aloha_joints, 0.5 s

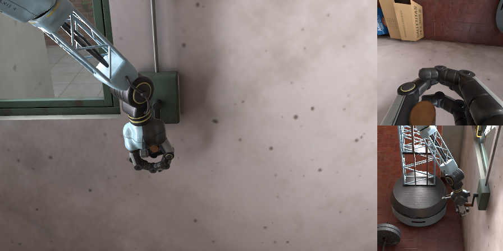R joints 0 71 32 82 -40 26 -137, 808 329 954, 12 26 -96, -99 -1 -12, 0, tips 0 -11 173, 30 -26 136, 0 6 169, -30 -25 139. Torso joints 775. Camera 957 -735 1582, -4 90 -43, 100 3 -3
[0.005, 1.235, 0.559, 1.427, -0.693, 0.453, -2.397, 0.00, 0.000, -0.011, 0.173, 0.030, -0.026, 0.136, 0.000, 0.006, 0.169, -0.030, -0.025, 0.139, 0.775]

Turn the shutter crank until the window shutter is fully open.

[0.093, 0.985, 0.674, 1.711, -0.851, 0.459, -2.149, 0.00, 0.000, -0.003, 0.169, 0.030, -0.027, 0.137, 0.000, -0.003, 0.165, -0.030, -0.026, 0.138, 0.776]
